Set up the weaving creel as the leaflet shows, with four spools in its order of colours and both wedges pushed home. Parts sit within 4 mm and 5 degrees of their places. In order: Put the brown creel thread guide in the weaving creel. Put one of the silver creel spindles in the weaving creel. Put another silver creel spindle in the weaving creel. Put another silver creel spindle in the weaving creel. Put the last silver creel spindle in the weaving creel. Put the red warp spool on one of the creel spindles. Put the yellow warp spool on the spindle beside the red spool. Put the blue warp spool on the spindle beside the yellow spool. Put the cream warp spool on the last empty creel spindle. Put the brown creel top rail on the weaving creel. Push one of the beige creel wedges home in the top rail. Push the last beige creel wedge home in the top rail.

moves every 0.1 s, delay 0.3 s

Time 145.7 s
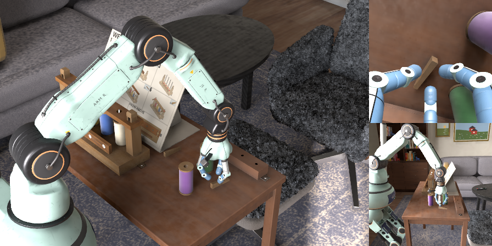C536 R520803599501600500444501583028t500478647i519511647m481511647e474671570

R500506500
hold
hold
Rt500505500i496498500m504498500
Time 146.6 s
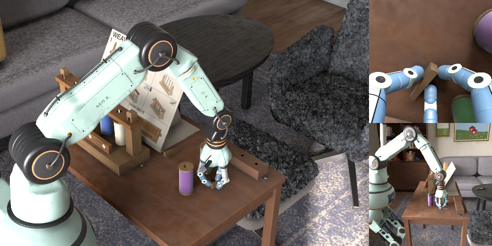C536 R520809599501600500444501583022t500481647i517509647m483510647e476676572

Rt500508496i490494494m510494494
hold
Rt500509496i493495496m507495496
Ri497495498m503496498
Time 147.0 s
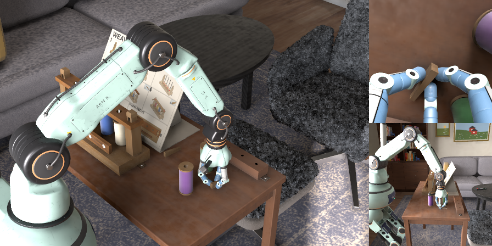C536 R520809599501600500444501583013t500484646i511507645m488507645e476676572

R500499500i498495499
R500492500m502495498
R500483500
R500472500
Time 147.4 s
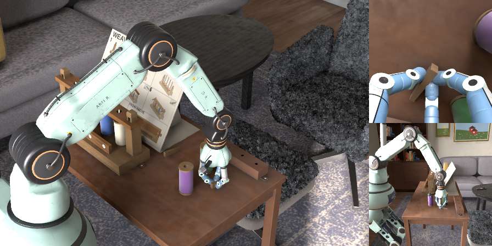C536 R520809599501600500444501583007t500485646i507507643m493507643e476676572

R500462500
R499456500500499500500
R494455500t500509496i499494498m501495499
R482458503499498500500
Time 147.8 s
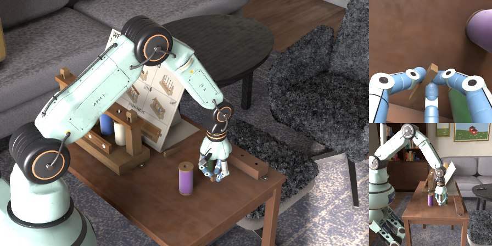C536 R520802599501600500444501583007t500485646i507506644m492506643e473671570

R468463506499497500500
R457474508499497500500
R452483508499498500500
R448486509499498500500
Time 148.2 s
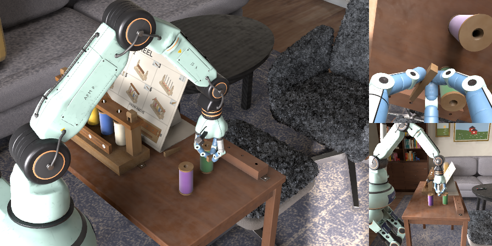C536 R515780600502600500442501581007t500485646i507506644m492506644e463658566

R448487509499498500500t500509496i500494499m500495499
R448487509499498500500i501494499
R448488509499497501500m499495499
R448488509499497501500t500508497i497497498m503497498
